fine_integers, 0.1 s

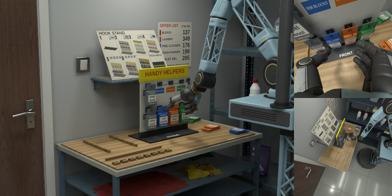R 691 -1 199, 78 -13 -62, -30 -94 -17, 74, tips 0 -50 176, 30 47 178, 0 48 178, -30 48 178. Base. Camera -947 1688 658, 74 -65 -17, -66 -75 0
69122,-138,19898,-27481,5444,-13662,7385,0,-4957,17568,3035,4733,17765,0,4757,17775,-3034,4769,17752,0,0,0

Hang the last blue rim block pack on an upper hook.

67065,-5809,17946,-28033,8199,-10918,7465,0,-4971,17571,3034,4771,17768,0,4761,17778,-3034,4807,17755,-7,0,-2
